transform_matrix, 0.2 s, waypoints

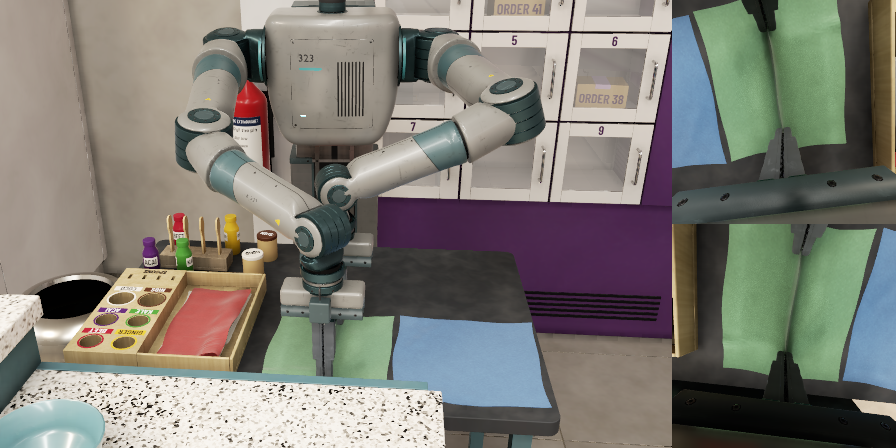R 750 -2 19, 0 0 -100, 10 99 0, 2. L 576 16 20, 1 0 -100, -10 -99 0, 2. Base. Camera 1724 39 731, -91 -2 -41, -2 100 -1
right matrix: -0.995 0.102 -0.002 0.750 0.102 0.995 0.003 -0.002 0.002 0.003 -1.000 0.019; gripper: 0.002
left matrix: 0.995 -0.100 0.007 0.576 -0.100 -0.995 -0.002 0.016 0.007 0.001 -1.000 0.020; gripper: 0.002
base: 0.000 0.000 0.000

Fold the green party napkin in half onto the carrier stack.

right matrix: -0.994 0.106 -0.003 0.748 0.106 0.994 0.001 -0.002 0.003 0.001 -1.000 0.052; gripper: 0.000
left matrix: 0.994 -0.108 0.005 0.574 -0.108 -0.994 -0.002 0.015 0.006 0.001 -1.000 0.052; gripper: 0.000
